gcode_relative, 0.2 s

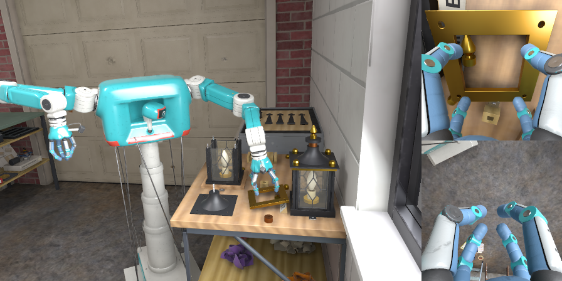R 317 -377 226, 0 0 -100, 40 -92 0, 22, tips 0 -18 123, 18 0 124, 0 18 124, -17 0 123. L 612 348 61, 8 14 -99, 38 -92 -10, 91, tips 0 52 123, 52 0 123, 0 -52 123, -52 0 123. Base. Camera 1685 -244 645, -90 32 -30, 35 94 -6

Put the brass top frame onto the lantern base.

T2 G91 G1 X0.3 Y0.7 Z-0.2 A0.0 B0.0 C0.0 S91.8
